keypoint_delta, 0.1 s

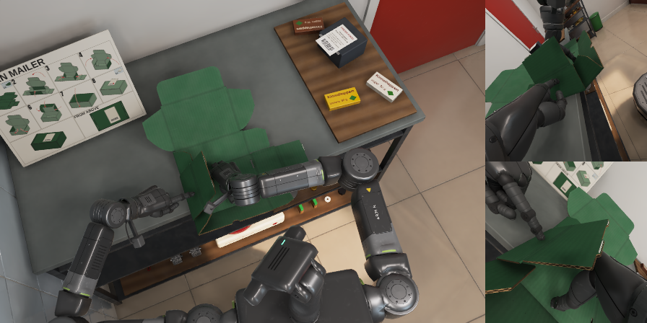R -111 1314 510, -2 100 1, -55 -2 83, 81, tips 15 -2 124, 21 94 125, 4 94 126, -12 95 122, -27 95 107. L -276 1304 432, 9 99 6, -80 11 -59, 0, tips 28 -83 87, 26 -139 103, 5 -40 64, -10 -38 59, -21 -38 55. Base. Camera 2191, -4 91 41, 100 4 0

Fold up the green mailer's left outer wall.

R500509502500497498505502491t499502500i500500500m500500501r500500500l499502499 L501502500497500500497501500t500499499i497495493m500500500r500500500l500501500 B500500500
